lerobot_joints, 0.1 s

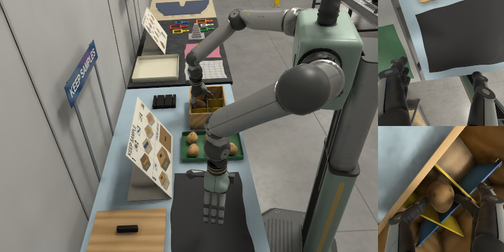R joints 86 32 -126 69 -62 4 -109, 571 -356 74, -6 -19 -98, -51 -84 19, 49, tips 0 -34 145, 23 78 145, 0 33 147, -23 81 144. L joints -21 119 -10 128 -48 4 -138, 348 439 230, 0 0 -100, 0 -100 0, 126, tips 0 76 145, 23 -74 147, 0 -74 147, -23 -74 147. Torso joints 890. Base. Camera 241 1103 1052, 22 -77 -60, -97 -23 -5
{"right_j1.pos": 85.8, "right_j2.pos": 31.7, "right_j3.pos": -126.5, "right_j4.pos": 68.7, "right_j5.pos": -61.8, "right_j6.pos": 3.6, "right_j7.pos": -108.6, "right_grip.pos": 39, "right_thumb_x.pos": 0.0, "right_thumb_y.pos": -33.8, "right_thumb_z.pos": 144.6, "right_index_x.pos": 23.0, "right_index_y.pos": 78.2, "right_index_z.pos": 145.2, "right_middle_x.pos": 0.0, "right_middle_y.pos": 32.6, "right_middle_z.pos": 146.6, "right_ring_x.pos": -23.0, "right_ring_y.pos": 80.6, "right_ring_z.pos": 144.0, "left_j1.pos": -20.8, "left_j2.pos": 119.4, "left_j3.pos": -10.3, "left_j4.pos": 127.6, "left_j5.pos": -47.5, "left_j6.pos": 3.5, "left_j7.pos": -138.2, "left_grip.pos": 100, "left_thumb_x.pos": 0.0, "left_thumb_y.pos": 75.7, "left_thumb_z.pos": 144.9, "left_index_x.pos": 23.0, "left_index_y.pos": -74.1, "left_index_z.pos": 146.5, "left_middle_x.pos": 0.0, "left_middle_y.pos": -74.1, "left_middle_z.pos": 146.5, "left_ring_x.pos": -23.0, "left_ring_y.pos": -74.1, "left_ring_z.pos": 146.5, "t1.pos": 889.7, "forward.pos": 0.0, "left.pos": 0.0, "turn_left.pos": 0.0}

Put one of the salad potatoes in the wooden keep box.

{"right_j1.pos": 85.9, "right_j2.pos": 31.7, "right_j3.pos": -126.5, "right_j4.pos": 68.8, "right_j5.pos": -61.9, "right_j6.pos": 3.6, "right_j7.pos": -108.5, "right_grip.pos": 39, "right_thumb_x.pos": 0.0, "right_thumb_y.pos": -34.3, "right_thumb_z.pos": 144.6, "right_index_x.pos": 23.0, "right_index_y.pos": 78.1, "right_index_z.pos": 145.3, "right_middle_x.pos": 0.0, "right_middle_y.pos": 32.4, "right_middle_z.pos": 146.8, "right_ring_x.pos": -23.0, "right_ring_y.pos": 81.4, "right_ring_z.pos": 144.0, "left_j1.pos": -20.8, "left_j2.pos": 119.4, "left_j3.pos": -10.3, "left_j4.pos": 127.5, "left_j5.pos": -47.5, "left_j6.pos": 3.5, "left_j7.pos": -138.2, "left_grip.pos": 100, "left_thumb_x.pos": 0.0, "left_thumb_y.pos": 75.7, "left_thumb_z.pos": 144.9, "left_index_x.pos": 23.0, "left_index_y.pos": -74.1, "left_index_z.pos": 146.5, "left_middle_x.pos": 0.0, "left_middle_y.pos": -74.1, "left_middle_z.pos": 146.5, "left_ring_x.pos": -23.0, "left_ring_y.pos": -74.1, "left_ring_z.pos": 146.5, "t1.pos": 889.7, "forward.pos": 0.0, "left.pos": 0.0, "turn_left.pos": 0.0}
